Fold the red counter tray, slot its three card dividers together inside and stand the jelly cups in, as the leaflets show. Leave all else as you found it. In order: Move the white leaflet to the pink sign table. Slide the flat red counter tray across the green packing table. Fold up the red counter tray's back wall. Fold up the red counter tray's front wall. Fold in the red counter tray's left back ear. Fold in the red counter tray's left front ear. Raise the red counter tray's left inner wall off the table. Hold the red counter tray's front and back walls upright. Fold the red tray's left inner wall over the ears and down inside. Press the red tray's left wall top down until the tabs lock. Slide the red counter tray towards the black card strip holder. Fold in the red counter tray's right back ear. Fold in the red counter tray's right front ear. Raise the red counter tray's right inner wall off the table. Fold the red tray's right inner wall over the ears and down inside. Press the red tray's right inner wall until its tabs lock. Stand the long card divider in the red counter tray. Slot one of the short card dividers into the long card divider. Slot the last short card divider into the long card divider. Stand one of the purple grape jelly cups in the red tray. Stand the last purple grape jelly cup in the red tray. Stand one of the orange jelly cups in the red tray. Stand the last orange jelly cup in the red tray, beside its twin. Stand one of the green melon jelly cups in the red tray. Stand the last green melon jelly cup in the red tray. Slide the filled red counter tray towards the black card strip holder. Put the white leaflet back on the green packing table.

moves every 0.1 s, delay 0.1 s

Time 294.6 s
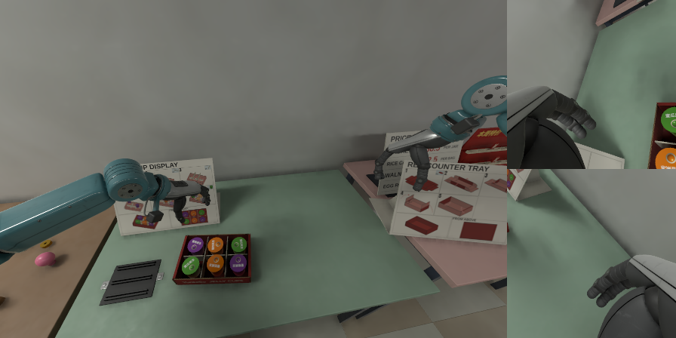C540 R595578331499592461461536585072t515503624i521590625m504590625e627549266 L454610332500600500435500424072t515497624i521409626m504410625e381568269

hold
hold
B499497501
B498490504
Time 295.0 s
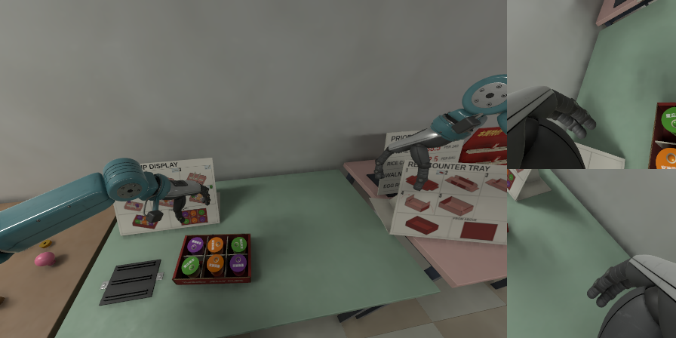C540 R595578331499592461461535585072t515503624i521590625m504590625e627549266 L454609332500600501435500424072t515497624i521409626m504410625e382567268

B497480508
B496469512
B495459516
B494451519
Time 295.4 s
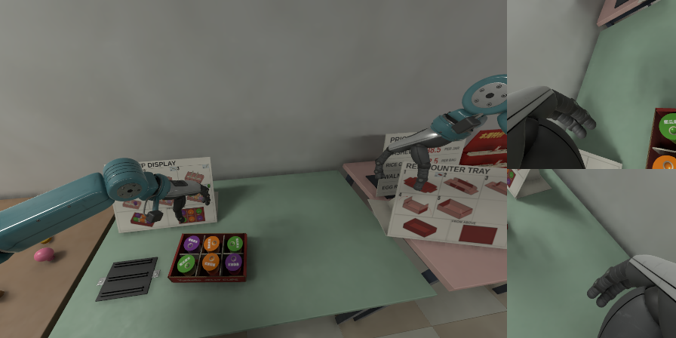C540 R595578331499592461461535585072t515503624i521590625m504590625e630549267 L454609332500600501435500424072t515497624i521409626m504410625e384567268

B493445521
B492440523
B492437525
B492435526
